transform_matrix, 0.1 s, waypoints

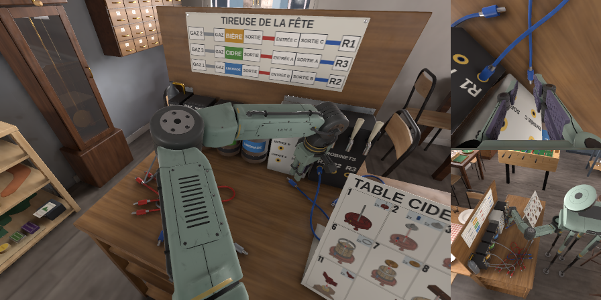R 776 -28 84, 24 6 -97, -73 67 -14, 30. Base. Camera 235 33 563, 72 30 -63, 38 -92 0
matrix: -0.639 -0.730 0.242 0.776 -0.741 0.669 0.059 -0.028 -0.205 -0.142 -0.968 0.084; gripper: 0.030
base: 0.000 0.000 0.000

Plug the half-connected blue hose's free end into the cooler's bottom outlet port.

matrix: -0.605 -0.768 0.211 0.776 -0.769 0.632 0.096 -0.025 -0.207 -0.104 -0.973 0.064
